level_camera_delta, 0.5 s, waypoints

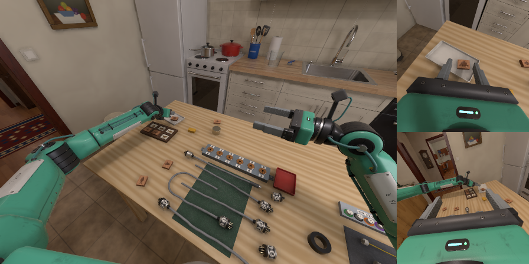R 197 247 361, -83 7 56, 56 8 82, 110. L -185 484 758, 25 54 80, 95 0 -30, 52. Camera 571, 0 65 76, 100 0 0

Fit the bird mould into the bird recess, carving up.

R500500500500500500500 L445510405500515500500
